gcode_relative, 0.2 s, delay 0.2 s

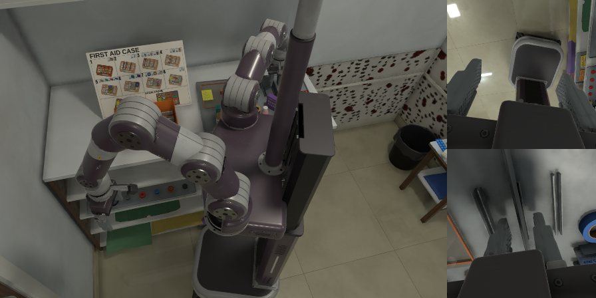R -87 -682 53, 1 2 -100, -96 -28 -1, 30. L 418 179 213, 0 0 -100, 0 -100 0, 94. Base. Camera 38 611 1168, 6 -60 -80, -99 -12 2

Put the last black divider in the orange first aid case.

T1 G91 G1 X0.3 Y0.4 Z-0.5
